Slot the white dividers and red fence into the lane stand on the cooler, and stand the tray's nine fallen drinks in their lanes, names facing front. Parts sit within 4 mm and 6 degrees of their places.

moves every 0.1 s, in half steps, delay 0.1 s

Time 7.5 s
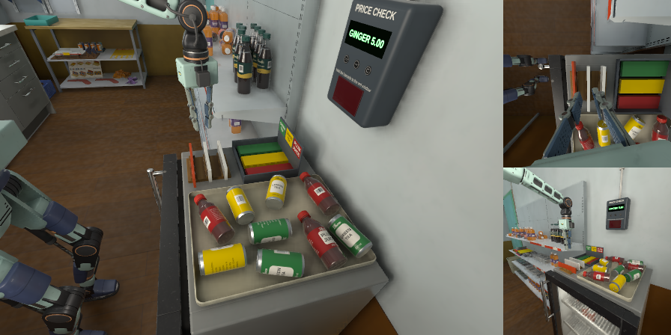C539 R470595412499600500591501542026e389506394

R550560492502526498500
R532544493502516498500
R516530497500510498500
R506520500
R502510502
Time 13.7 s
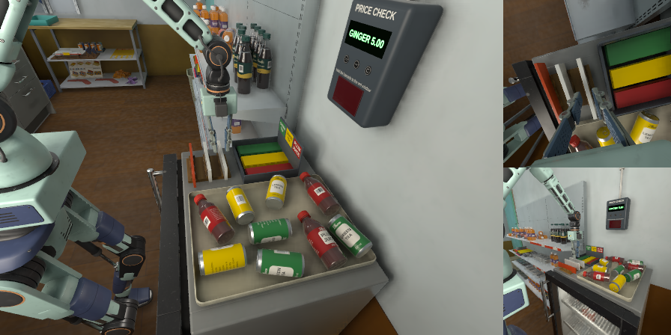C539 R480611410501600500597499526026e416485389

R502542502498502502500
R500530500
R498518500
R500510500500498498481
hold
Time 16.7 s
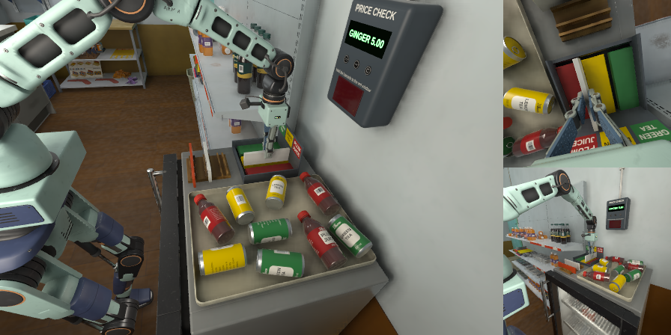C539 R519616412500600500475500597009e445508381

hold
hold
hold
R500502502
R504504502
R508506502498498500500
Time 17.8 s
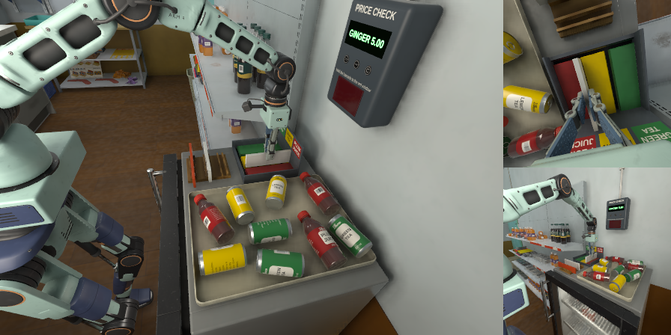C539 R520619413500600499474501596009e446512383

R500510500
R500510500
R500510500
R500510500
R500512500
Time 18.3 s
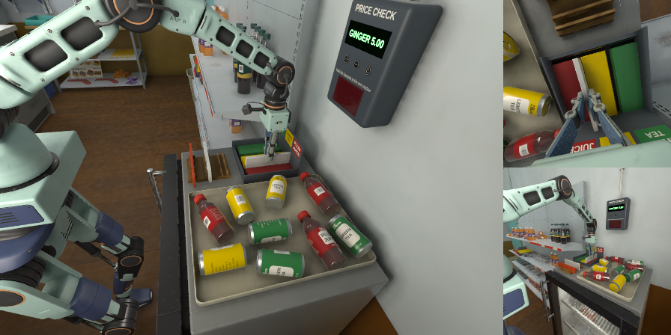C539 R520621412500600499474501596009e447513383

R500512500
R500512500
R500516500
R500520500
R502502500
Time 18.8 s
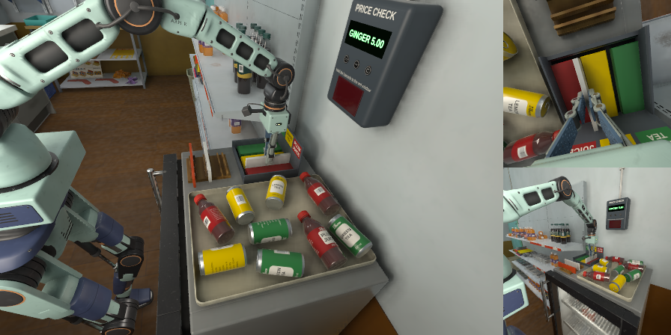C539 R520622412500600499474501596009e447514383

R500502500
hold
hold
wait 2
R500502500500500500512
hold
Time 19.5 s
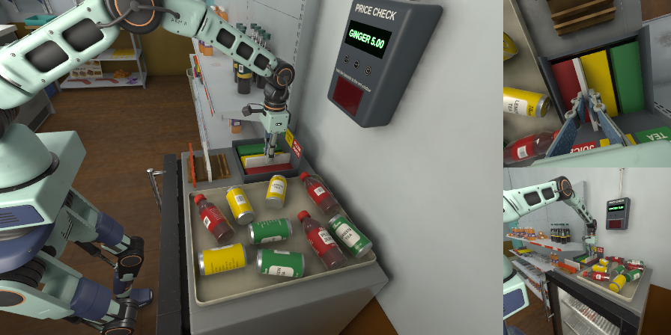C539 R520622412500600499474501596009e447513383

hold
hold
hold
R498482500
R498458500
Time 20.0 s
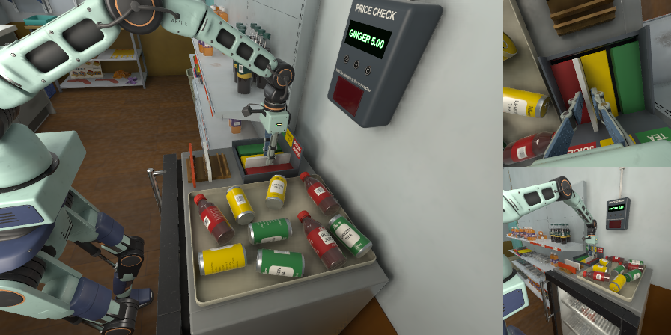C539 R520621412500600499474501596021e447513383

R486448499500512500500
R468456497500528500505
R448466494500544500500
R432470493500560500500
R422476493500568502500
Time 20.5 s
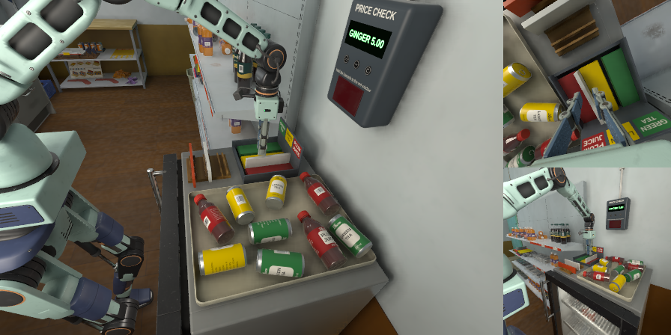C539 R509609411501600499507501600026e436499383

R420480493500570502500
R420484493500570500500
R418488493500570500500
R416492493500572502500
R418496493500572502500
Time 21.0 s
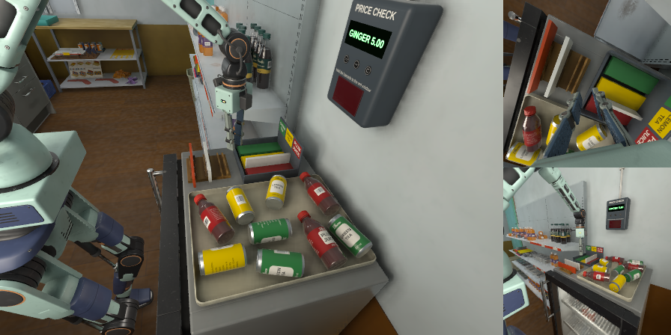C539 R487605409501600500568500573026e419485384

R424500493500568502500
R428504493500562502500
R444510494500550502500
R460514496498536502500
R476516497498520502500
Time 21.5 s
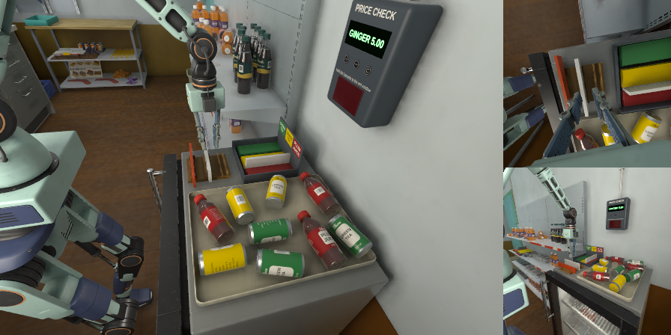C539 R470607407500600499596500530026e408479385

R488514500500510502500
R496510500
R500508500
hold
R502502500
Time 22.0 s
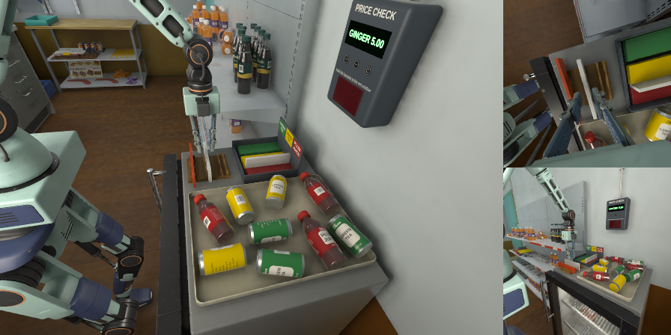C539 R468609407499600499597501525026e408479385

hold
R500500500
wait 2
R500522500
R502544498500500498500
R502544498
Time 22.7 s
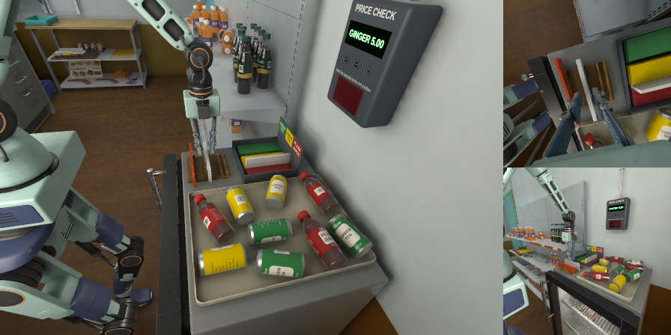C539 R468614407500600499597500525026e410481387

R500532500
R498520500
R500512500500500500481
hold
hold
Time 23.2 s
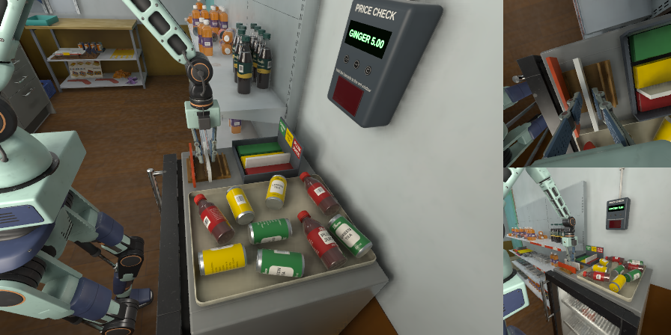C539 R468619407500600499597500525017e413484389

hold
hold
hold
R500496500
R500474500
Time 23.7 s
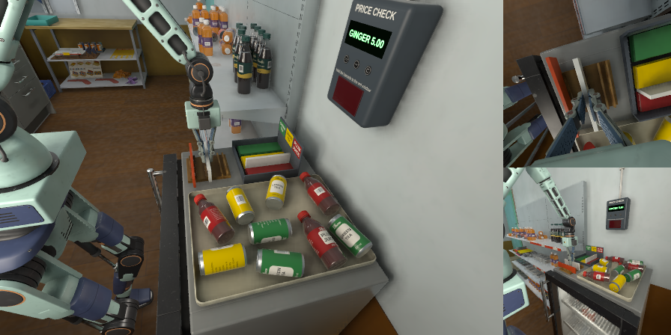C539 R468619407500600499597500525009e413483389

R502450500500498500500
R514444507500486500500
R527452515500470500500
R547464524500452500500
R561474528500436500500
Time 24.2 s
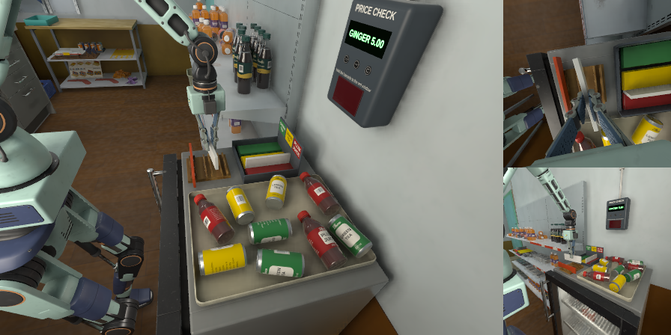C539 R474607410501600500589500546009e411481385

R571482533498428500500
R575488535500424500500
R573494535500424500500
R575498533500424500500
R575506535500426500500
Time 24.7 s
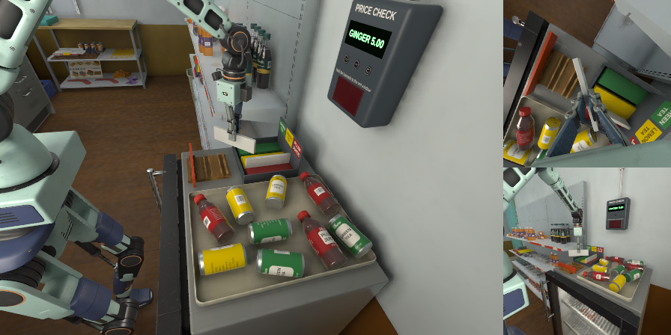C539 R494604419500600498537502593009e426491387

R575512535502426500500
R569522531502432498500
R565530529502440498500
R547536522500458498500
R532538513500476498500
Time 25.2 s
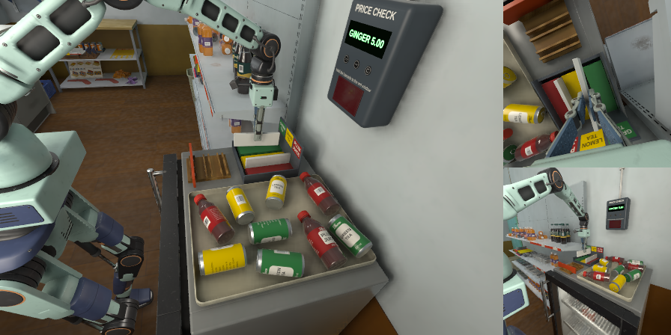C539 R512611427499600498479502598009e441508389

R516528509502490498500
R508518502502496498500
R504512500
hold
R500502500
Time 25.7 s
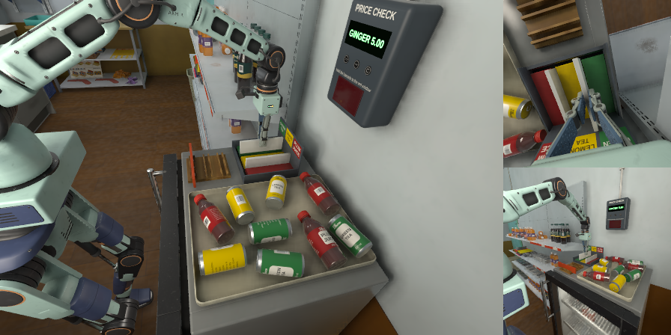C539 R515616429500600499474501597009e443512390

hold
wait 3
R502500500
R504504502
R506508502
R506510502
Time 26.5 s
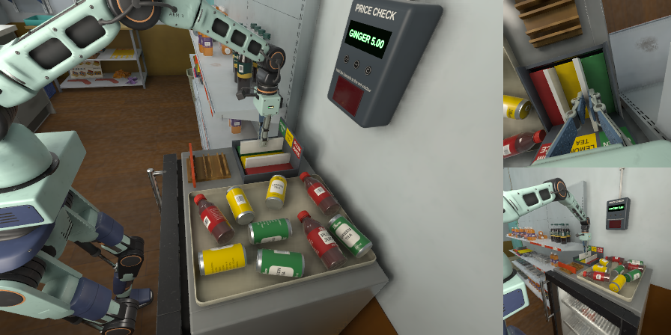C539 R515617429500600499474501597009e444514390

R504510500
R500510500
R500508500
R500508500
R500508500
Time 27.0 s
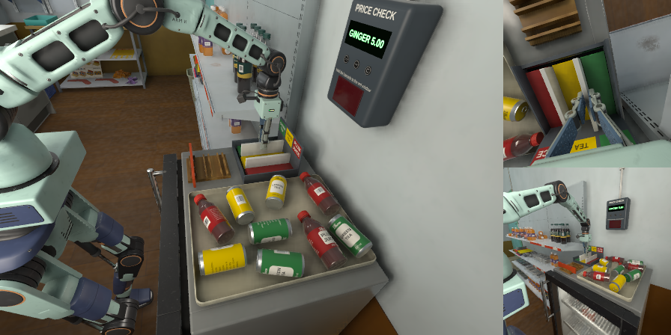C539 R516619429500600499474501597009e445515390

R500510500
R500512500
R500512500
R500514500
R500514500
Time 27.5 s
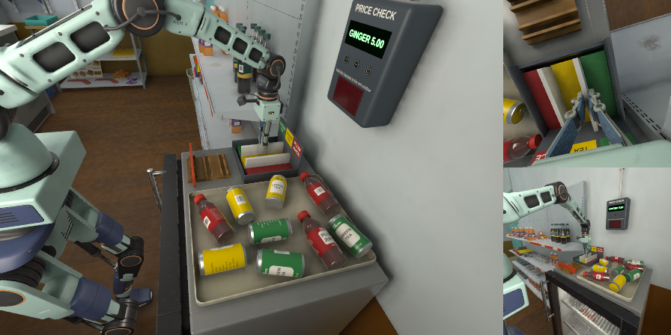C539 R516622429500600499474501597009e445516391

R500514500
R498516500
R498520500
R502502500
R500502500
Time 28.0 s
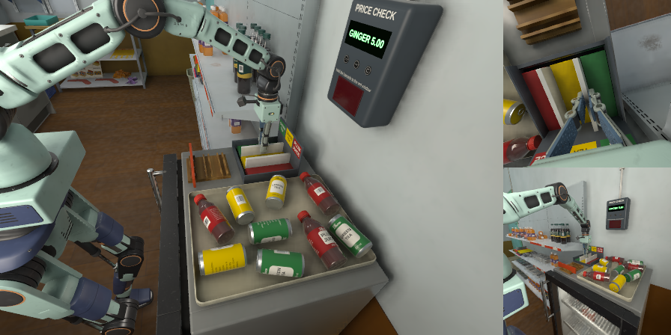C539 R516622429500600499474501597009e445517391

hold
hold
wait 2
R500502500500500500512
R498502500
hold
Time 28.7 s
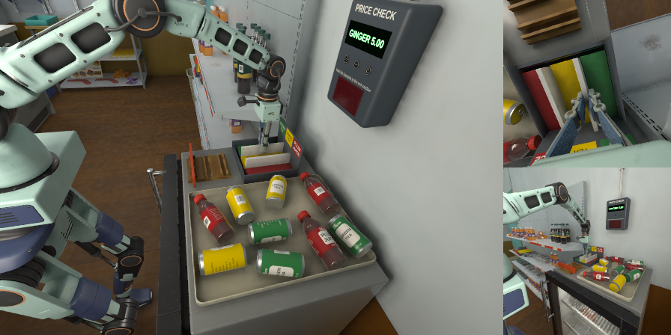C539 R516622429500600499474501597015e445516391

hold
hold
R500484500
R500458500
R486446493500512500500
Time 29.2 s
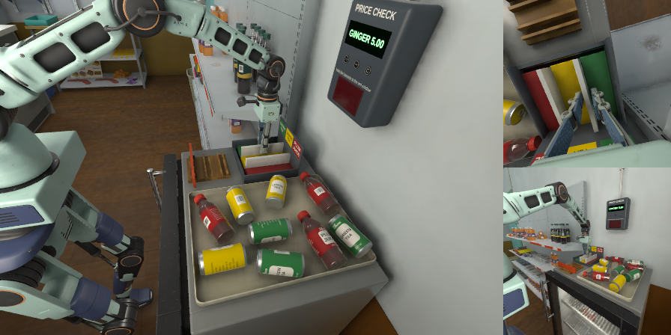C539 R516620429500600499474501597021e444514390

R465452485500528500505
R441462476500544502500
R421468469500558502500
R413476465500564500500
R411482463500568500500
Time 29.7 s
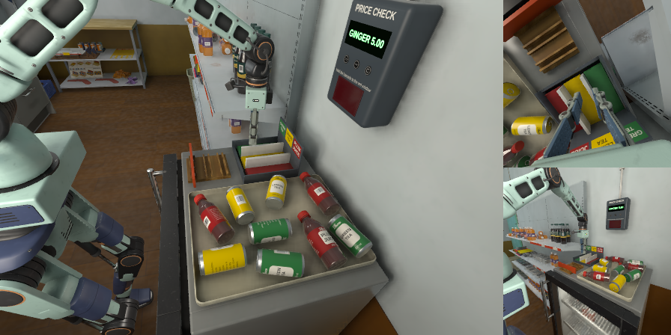C539 R501608423500600500512500599026e430495387

R409486463498570502500
R409490463498568502500
R409494463500568502500
R407498462500570502500
R411504463500568502500
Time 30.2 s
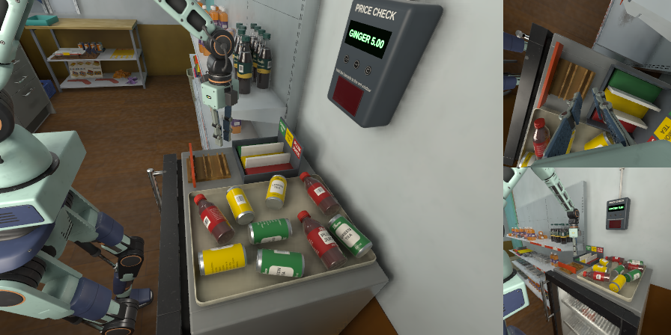C539 R476605412501600500571499571026e411480383

R415508467498564502500
R431512471498552502500
R449516478500540502500
R470518487500524502500
R484518493498512502500
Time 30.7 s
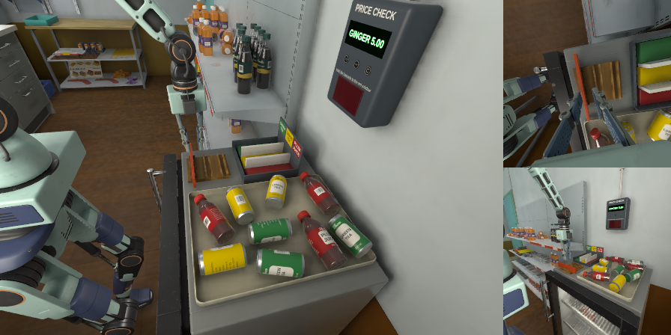C539 R457608404501600500596499528026e401475381

R494514498
R498510500
hold
hold
hold
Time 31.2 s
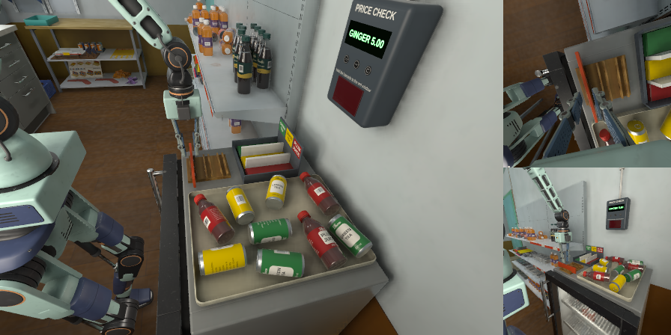C539 R456611404500600499597500525026e402475382

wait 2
R502522500502500500500
R502544498
R502544498
R500532500
R500520500
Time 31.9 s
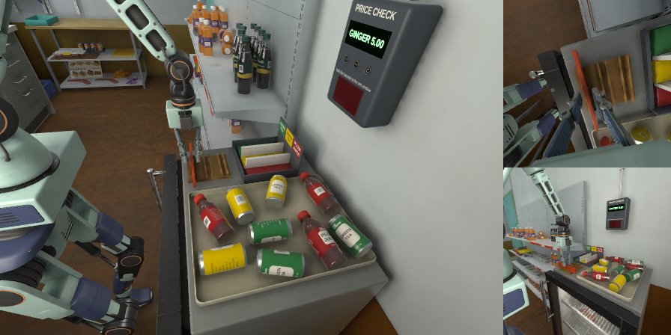C539 R456619404500600500597500525026e407479385

R500512500500500500474
R500506500
hold
hold
hold
